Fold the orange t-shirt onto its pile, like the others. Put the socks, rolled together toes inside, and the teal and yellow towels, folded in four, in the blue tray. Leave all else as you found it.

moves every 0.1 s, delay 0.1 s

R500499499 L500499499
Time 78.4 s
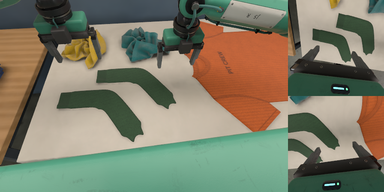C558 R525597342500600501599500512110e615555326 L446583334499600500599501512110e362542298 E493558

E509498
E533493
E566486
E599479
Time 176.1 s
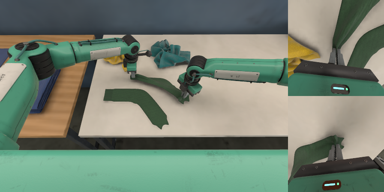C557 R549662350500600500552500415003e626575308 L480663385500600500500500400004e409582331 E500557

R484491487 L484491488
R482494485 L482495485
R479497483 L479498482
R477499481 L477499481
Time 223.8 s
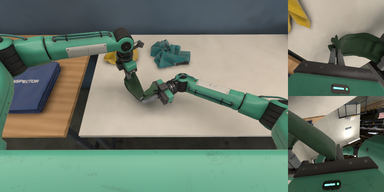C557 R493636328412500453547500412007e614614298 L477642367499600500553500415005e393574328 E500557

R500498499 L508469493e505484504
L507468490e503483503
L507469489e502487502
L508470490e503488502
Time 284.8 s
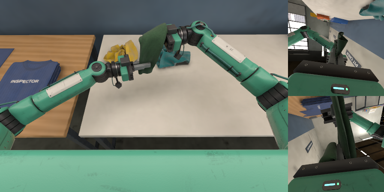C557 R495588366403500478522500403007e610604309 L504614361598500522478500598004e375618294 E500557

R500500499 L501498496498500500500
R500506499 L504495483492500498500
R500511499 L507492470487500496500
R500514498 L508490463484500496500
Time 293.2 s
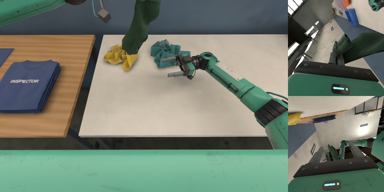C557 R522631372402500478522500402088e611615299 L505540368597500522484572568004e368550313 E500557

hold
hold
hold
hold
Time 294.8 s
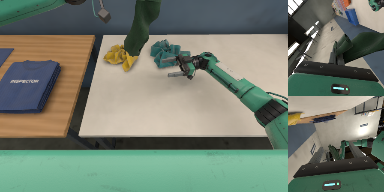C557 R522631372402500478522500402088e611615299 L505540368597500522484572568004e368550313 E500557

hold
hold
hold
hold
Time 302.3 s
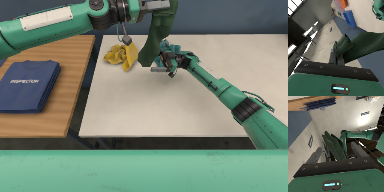C557 R500623376405480478523500403101e595622305 L517560371598500522485572568004e378565320 E500557

R497498498
hold
R500499499500500500460
R500499499500500500460
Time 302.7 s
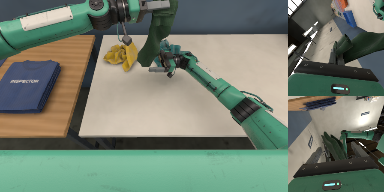C557 R499622375405480478523500403101e594622305 L517560371598500522485572568004e378565320 E500557

R500499499500500500460
R500499499500500500475
hold
hold
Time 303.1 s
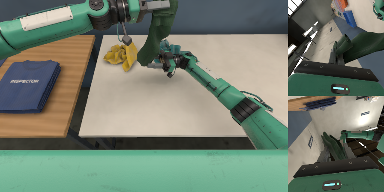C557 R499622376405480478523500403051e594622305 L517560371598500522485572568004e378565320 E500557

R500499498500500500460
R500499498500500500460
R500499499500500500490
R500499499500500500495
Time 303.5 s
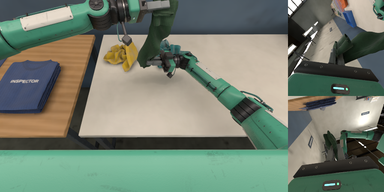C557 R499622375405480478523500403019e594622305 L517560371598500522485572568004e378565320 E500557

R500499499500500500480
hold
hold
hold
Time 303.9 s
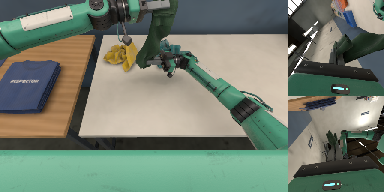C557 R499622375405480478523500403004e594622305 L517560371598500522485572568004e378565320 E500557

hold
hold
hold
hold
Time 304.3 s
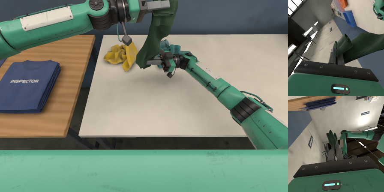C557 R499622375405480478523500403004e594622305 L517560371598500522485572568004e378565320 E500557

hold
hold
hold
R500500499496500495500 L493499501
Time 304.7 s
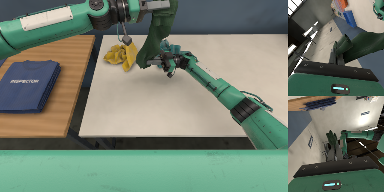C557 R499622375405480478523500403004e594622305 L517560371598500522485572568004e378565320 E500557

R500501499491499490500 L485500503
R500501499489499488500e511484507 L481500504
R500501499489499488500 L481500505
R500501498490499488500 L481500505
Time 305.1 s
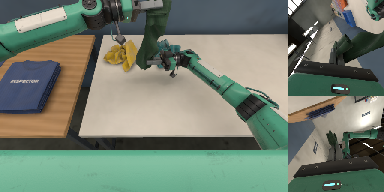C557 R499623376403490479523484404004e598618306 L511561373598500522485572568004e375567318 E500557

R500501498488498489500 L483500504
R500500499477499490500 L490500502
R501500499466499490500 L496501501
R501499499461500491500 L500503500
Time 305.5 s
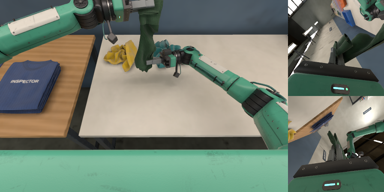C557 R499624375402500478520455413004e602613309 L505561375598500522485572568004e371570315 E500557

R500499499460500491500 L501502500
R500499499460500490500e502486509 L500502499
R500499499460500490500 L500502499
R500499499460500491500 L500502500
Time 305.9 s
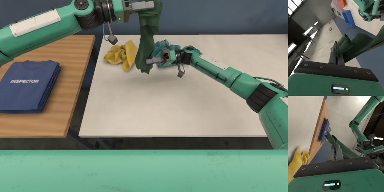C557 R499624375403500478510412455004e604607311 L505563375598500522485572568004e371571315 E500557

R500499499460500491500 L500502500
R501499499460500490500 L500503499
R500499499460500490500 L500504499
R500499498460500491500e499486509 L500505499
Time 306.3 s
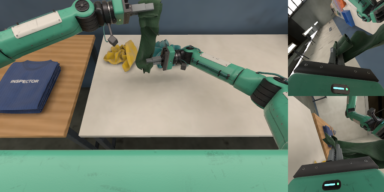C557 R499624376402500478497401513004e605602313 L505564376598500522485572568004e372572315 E500557

R500499499460500491500 L500505499
R500499499460499490500 L500505499
R500499499459499490500 L500505499
R500499499460500491500 L500506499
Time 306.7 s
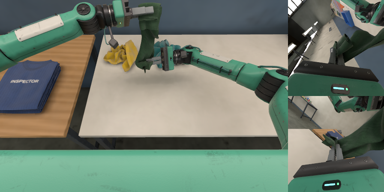C557 R499623375403500478485427567004e606596316 L505567376598500522485572568004e372574315 E500557

R501500499460500491500 L500506498
R501499499460500490500 L500505498
R500499499460500490500 L500505499
R500499499460500491500e496486507 L500506499
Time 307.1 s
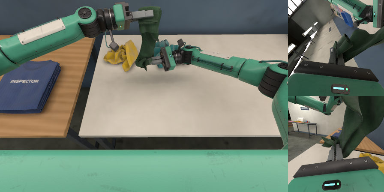C557 R499624376402500478478480596004e606591318 L505570376598500522485572568004e372577314 E500557

R500499498460500491500 L500506499
R500499498460500490500 L500505499
R500499498463499491500 L500505499
R500499499477499495500
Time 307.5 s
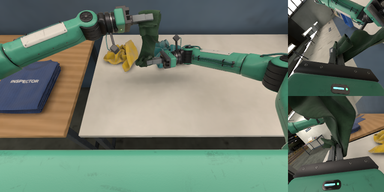C557 R499624375402500478480541589004e606585320 L505573376598500522485572568004e372579314 E500557

R500499499492500498500
hold
hold
hold
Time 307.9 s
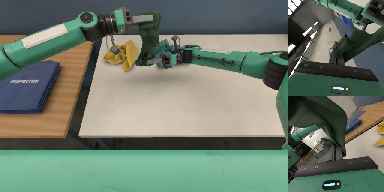C557 R499624375402500478481553583004e605583321 L505573376598500522485572568004e372580314 E500557

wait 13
R497497510 L503501488507500502500
R495495520 L505503477514500504500
R494492523 L505506474517500504500
R494489522 L505509475518500504500
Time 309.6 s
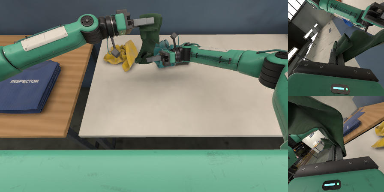C557 R498623380403500478481553583004e601584323 L506574372597500522483564575004e371580313 E500557

R494486521 L506512476518500505500
R495484520 L506514478518500505500
R496483518 L505516480518501505500
R497481515 L504518482518501504500
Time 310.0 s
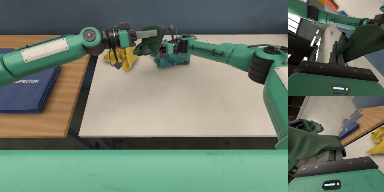C557 R495618390403500478481553583004e593582327 L508579362597500522479541589004e370584310 E500557

R497478513 L503519485517500504500
R497477510 L503521487517500504500
R498476507 L503522490518500505500
R500475505e495487505 L502523492518500505500
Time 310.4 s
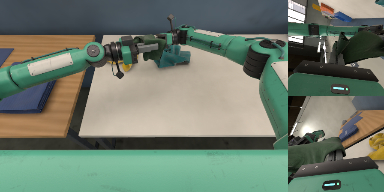C557 R494609396403500478481553583004e589578330 L509588356598500522478515596004e370592307 E500557

R500474503e497486504 L502524495518500504500
R500474500e501487501 L501524498517500504500
R501475496e504488501 L500523501517500504500
R502476494 L499523503518500505500
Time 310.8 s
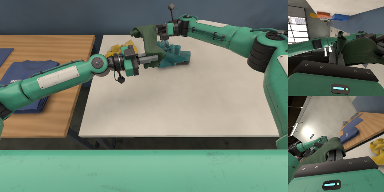C557 R494598398402500478481553583004e590572330 L510599354598500522478488597004e372605302 E500557

R502477491 L499522506518500505500
R503477489 L498520509518500504500
R503479486 L498519511517500504500e515525489
R504481485 L497518513517499504500
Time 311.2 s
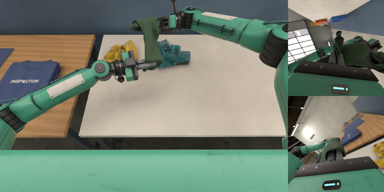C557 R494589394402500478482553583004e595566329 L509608357598500522480461590004e377618295 E500557

R504483483 L496515514518499504500
R505485481 L495514516518500505500
R505487480 L496511517518500505500
R505489479 L496508519518500504500
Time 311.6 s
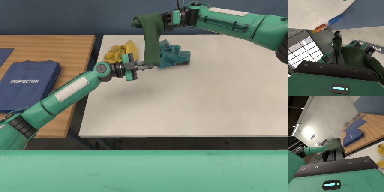C557 R496582388402500478482553583004e603561326 L507616364598500522483438577004e383626291 E500557

R505492478 L495506519517500504500
R505495478 L495503519517500505500
R504497478 L495501520518500505500
R504499478 L495498520518500504500
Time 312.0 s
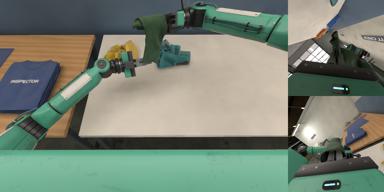C557 R498579379402500478482553583004e611559321 L505619373598500522487420558004e389630292 E500557

R505502479 L495495519518500504500
R505504479e510499494 L495494518518499504500
R504507480 L496491517518499504500
R504508481 L495489517517500504500
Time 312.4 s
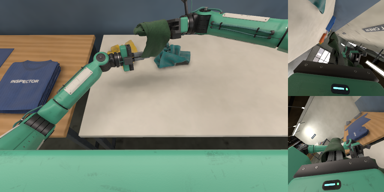C557 R500580370402500478482553583004e617559317 L503618381598500522492406534004e395631295 E500557

R503510483 L496488515517500505500e507492513
R503511485 L497487513517500504500e505492512
R502507490 L497492507511500503500e504496507
L498496502
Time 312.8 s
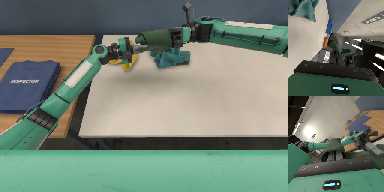C557 R501584363402500478481552583004e621561314 L502613388598500522498400509004e397629299 E500557

hold
hold
hold
hold
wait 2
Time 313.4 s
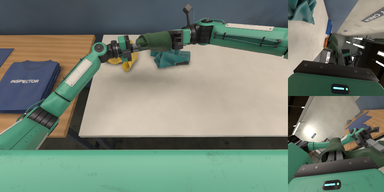C557 R502585363402500478481552583004e622561313 L502612389598500522499400507004e398628300 E500557

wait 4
R500503495 L495495501505500501500
R501508492 L490490502510500502500
R501510492 L488488502512500503500
R501510493 L488488502511500503500
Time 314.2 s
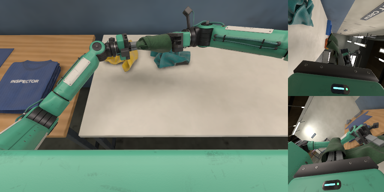C557 R502587361402500478482552583004e622562313 L499610390597500522501400498004e397628300 E500557

R501510495 L488487501511500502500
R501510496 L489487499512500502500
R500511496 L489488498512500503500
R500511496 L490487498512500503500
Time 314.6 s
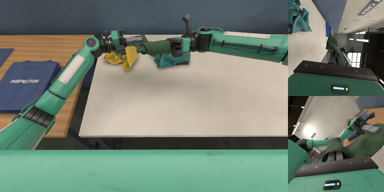C557 R502592360402500478481552583004e623565312 L494605391597500523505402481004e395627300 E500557

R500513498 L493485499514500503500
R500514499 L497484499516500504500
R500515500 L500483497516500504500
R500515501 L500483496517500504500
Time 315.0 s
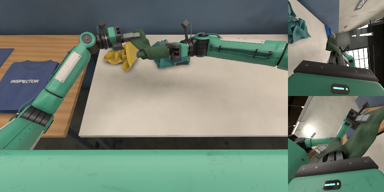C557 R502598359402500478481552583004e622568313 L492599390597500523510408461004e394626300 E500557

R499515503 L500483494517501504500
R499514504 L501484493517501504500e499496504
R498512506 L502485492517500504500
R498511507 L502486491517500504500
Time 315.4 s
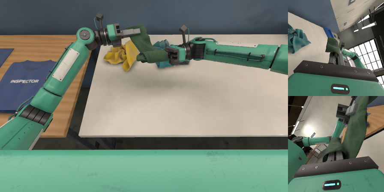C557 R502604362402500478481552583004e620572314 L493593388597500523514422440004e393625301 E500557

R498510508 L501488490517500504500
R498509509 L502490489517500504500
R498507510 L503491488517500504500
R498506510 L503492487517500504500
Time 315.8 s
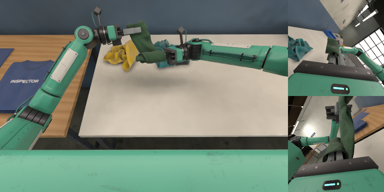C557 R501608366403500478481552583004e616574316 L494589384597500523518440422004e393625300 E500557

R497504510 L502494487517501504500
R497502510 L502496487517501504500
R498501510 L503497487517500504500
R498500510 L503498488517500504500
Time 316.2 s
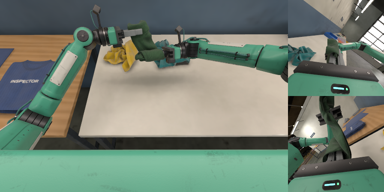C557 R500610371403500478481552583004e613575319 L495587379597500522521462410004e393627298 E500557

R498498509 L502500488516500504500
R498497508 L502501489515500504500
R498498505 L501500493510500502500
hold
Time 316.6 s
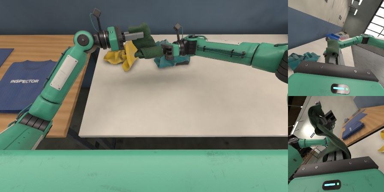C557 R499609375403500478481553583004e609576321 L496587375597500523523485404004e393629296 E500557

R500499499
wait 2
L500499498
hold
L500499498
hold
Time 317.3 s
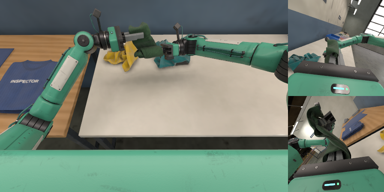C557 R499609375402500478481553583004e609576321 L496587375597499523522486404004e393630295 E500557

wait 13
R499497502 L501500495507500502500
R499496506 L502502492513500504500e499501498
R498495506 L502503491516500504500e500502497
R498494506 L502504492516500504500
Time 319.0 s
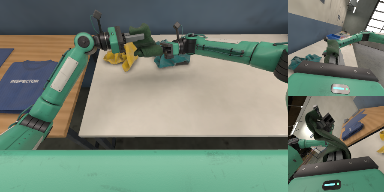C557 R498609376403500478481553583004e608575321 L497588373597500523522496403004e392630295 E500557

R498494505 L502504493516500504500
R499494504 L502504494516500504500
R499493503 L502505495516500504500
R499493503 L502505495516500504500
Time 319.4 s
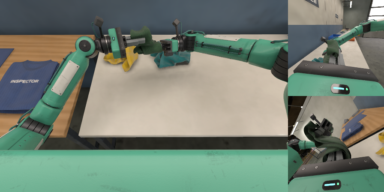C557 R498607379403500478481553583004e606575323 L498590371597500522522520405004e393632292 E500557

R499493502 L501505496516500504500
R500493501 L501505497516500504500
R500493500 L501505497515500504500
R500494500 L500504498515500504500
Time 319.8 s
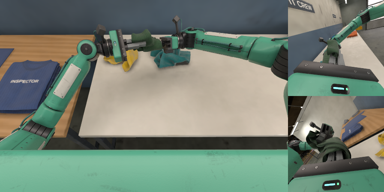C557 R497604380402500478481553583004e606573323 L498593369597500522520544412004e395634290 E500557

R500494500 L500503498516500504500
R500494499 L501504499516500503500
R500495498e497496503 L501504499516500503500
R500495498 L501503499516500504500
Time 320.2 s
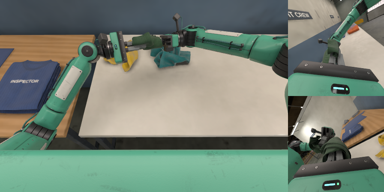C557 R497602381402500478481553583004e606572323 L499595369597500522517564425004e396636289 E500557

R500495498 L500502500516500504500
R500496498 L500502500515500504500
L500502499509500502500
R500498499 L500500499
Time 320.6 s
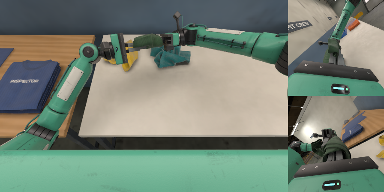C557 R498600380402500478481553583004e606570323 L499596369598500522513580442004e397637288 E500557

hold
hold
hold
hold
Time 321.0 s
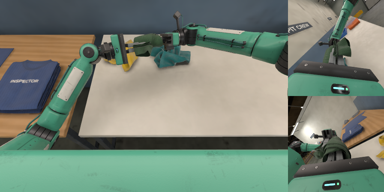C557 R498600381402500478481553583004e606570323 L499596370598499522513582444004e398637288 E500557

hold
hold
hold
hold
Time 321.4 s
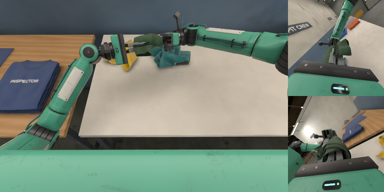C557 R498600381402500478481553583004e606570323 L499596370598499522513582444004e398637288 E500557

hold
hold
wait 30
R500498499 L500499498507500502500
R500496499 L500499497513500504500
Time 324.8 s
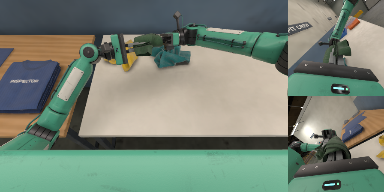C557 R498600381402500478481553583004e606570323 L499596370598499522513582444004e398637288 E500557

R500495499 L500499497514500504500
R500496498 L500499497514500503500
R500496498 L501499497515500503500
R500496499 L501499498515500504500
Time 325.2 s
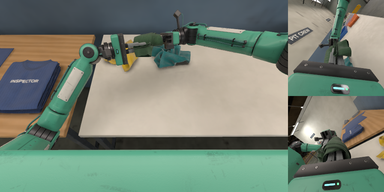C557 R498599380402500478481553583004e607569323 L499596369598500522509592461004e398638288 E500557

R499496499 L500499498515500504500
R499495499 L500499497515500503510
R499493499 L500500497514500503507
R500490499 L500500498514500504510
